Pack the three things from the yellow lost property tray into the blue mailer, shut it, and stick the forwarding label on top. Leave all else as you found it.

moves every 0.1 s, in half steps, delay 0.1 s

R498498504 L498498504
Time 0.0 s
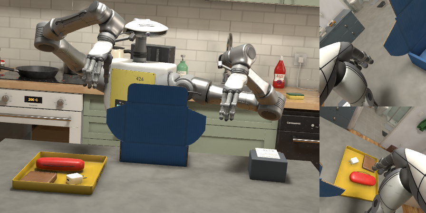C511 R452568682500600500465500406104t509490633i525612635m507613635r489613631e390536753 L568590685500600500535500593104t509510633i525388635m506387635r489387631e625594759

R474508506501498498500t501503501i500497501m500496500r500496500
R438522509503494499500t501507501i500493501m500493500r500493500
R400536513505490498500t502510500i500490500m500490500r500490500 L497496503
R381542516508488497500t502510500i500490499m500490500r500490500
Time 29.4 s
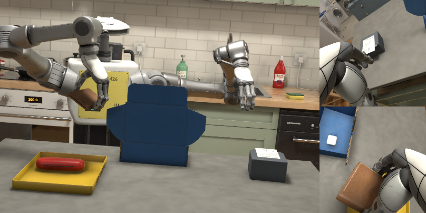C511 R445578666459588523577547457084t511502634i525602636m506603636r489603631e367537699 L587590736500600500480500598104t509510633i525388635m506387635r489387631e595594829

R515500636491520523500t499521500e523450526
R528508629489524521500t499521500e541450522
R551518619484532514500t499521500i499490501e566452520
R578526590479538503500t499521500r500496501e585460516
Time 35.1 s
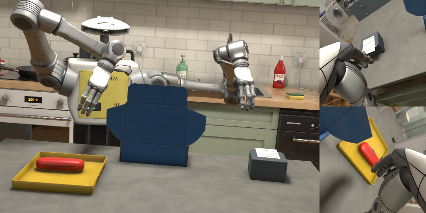C511 R440594694461591512494511401093t510496634i525606636m507606636r488606631e379514713 L587590736500600500480500598104t509510633i525388635m506387635r489387631e595593829

R476498371486508472500e434542482
R482500372484506469500e442544483
R478508373484504469500e442550481
R474518375486500470500e442558479
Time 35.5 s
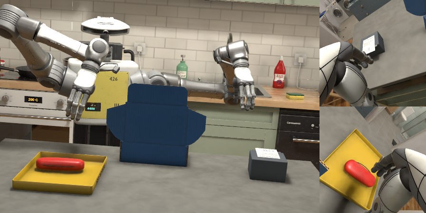C511 R436594668480598506490504401093t510496634i525606636m507606636r488606631e364522709 L587590736500600500480500598104t509510633i525388635m506387635r489387631e595594829

R465540382490494472500e440566479
R458568399493486477500e438574481
R462584430494484483500e450572483
R474586460496488489500e468562483
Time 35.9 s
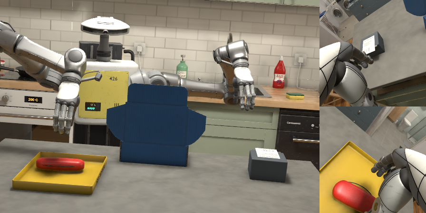C511 R430604645497600501496501400093t510496634i525606636m507606636r488606631e352535705 L587590736500600500480500598104t509510633i525388635m506387635r489387631e595594829

R488566484497494493500
R496534497
hold
R498500502
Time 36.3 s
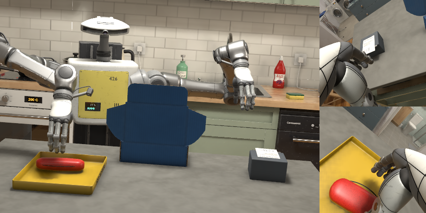C511 R428615641500600499500499400093t510496634i525606636m507606636r488606631e347544703 L587590736500600500480500598104t509510633i525388635m506387635r489387631e595594829

hold
hold
R498516502t500503501i500499500m500499500r500498500
R497534504t501506501i500496500m500496500r500495500
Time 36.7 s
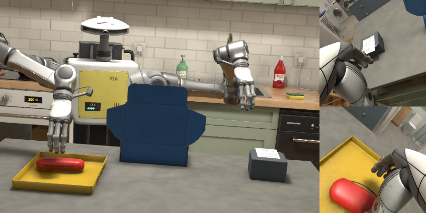C511 R428615641500600499500499400093t510496634i525606636m507606636r488606631e347544703 L587590736500600500480500598104t509510633i525388635m506387635r489387631e595594829

R497546504t501509500i500493500m500492500r500492500
R495546503t501508500i500491500m500491500r500495500
R498538502t500503500i500498500m500499500r500496500
R498532502t500499500m500500499r500499500e507516491
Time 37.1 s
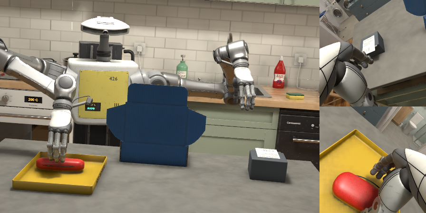C511 R428625641500600499500499400075t511506634i525597636m507597636r488599631e347548701 L587590736500600500480500598104t509510633i525388635m506387635r489387631e595594829

R498526502t500501500i500499500m500498500r500497500
R497524504t500503500m500498500
R498522502t500512500i500493500m500496500
R498520502t500500499i500499500m500498500
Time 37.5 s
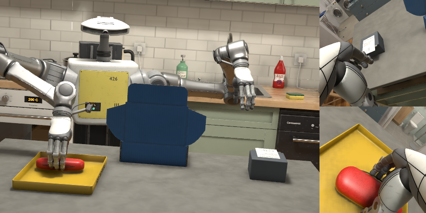C511 R428630642500600499500499400072t512508634i525596636m507596635r489596631e348551700 L587590736500600500480500598104t509510633i525388635m506387635r489387631e595594829

R498512502t500501500i500499500m500498500
R498504502t499495500i500501500m500501500
Rm500501500
hold
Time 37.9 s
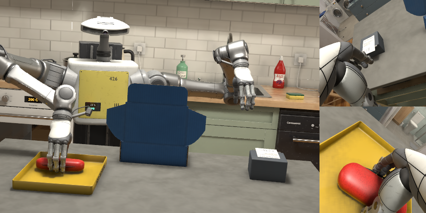C511 R428633641500600499500499400070t512509634i525594636m506595635r489596631e348553699 L587590736500600500480500598104t509510633i525388635m506387635r489387631e595594829

Rt500500499m500498500r500498500
Rt501503500i500497500m500495500r500495500
Rt501504500m500495500r500495500
Rt501505500i500497500m500495500r500495500
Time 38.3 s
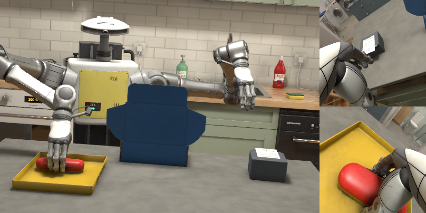C511 R428633641500600499500499400067t512509634i525593636m506592635r489592631e348553699 L587590736500600500480500598104t509510633i525388635m506387635r489387631e595594829

Rt501504500i500496500m500495500r500495500
Rt501504500i500496500m500495500r500495500
Rt500499500i500496500m500500499r500495500
Ri500496500m500501500r500501500
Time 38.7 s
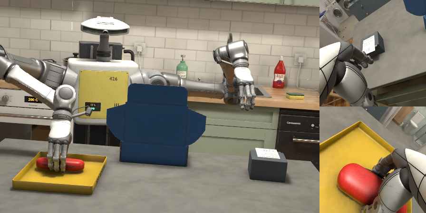C511 R428633641500600499500499400060t512512634i525588636m506587636r489587631e348553699 L587590736500600500480500598104t509510633i525388635m506387635r489387631e595594829

Ri500495500r500501500
Rt500502500i500500499r500499500
Rt501511499i500497499m500497499r500499500
Rt501520498i500492499m500495499r500498500
